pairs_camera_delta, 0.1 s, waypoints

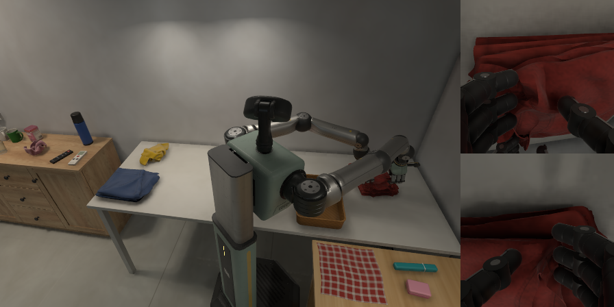R 894 129 1466, 21 58 78, -2 80 -59, 28, tips 0 -24 145, 23 22 147, 0 22 147, -23 22 147. L 750 126 1477, 44 58 69, 2 -77 64, 36, tips 0 28 145, 23 -26 147, 0 -26 146, -23 -26 146. Base. Camera 1108, -7 -81 -58

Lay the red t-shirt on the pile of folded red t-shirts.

R: position x=+1 y=+5 z=+3 rotation rx=+0.1 ry=+0.1 rz=-0.1 grip=-1 thumb thumb_x=+0 thumb_y=+0 thumb_z=+0 index index_x=+0 index_y=+0 index_z=+0 middle middle_x=+0 middle_y=+0 middle_z=+0 ring ring_x=+0 ring_y=+0 ring_z=+1 | L: position x=+0 y=+5 z=+3 rotation rx=+0.0 ry=+0.1 rz=+0.0 grip=+1 thumb thumb_x=+0 thumb_y=+0 thumb_z=+0 index index_x=+0 index_y=-1 index_z=+0 middle middle_x=+0 middle_y=-1 middle_z=+0 ring ring_x=+0 ring_y=+0 ring_z=+0 | base forward=+0 left=+0 turn_left=+0.0
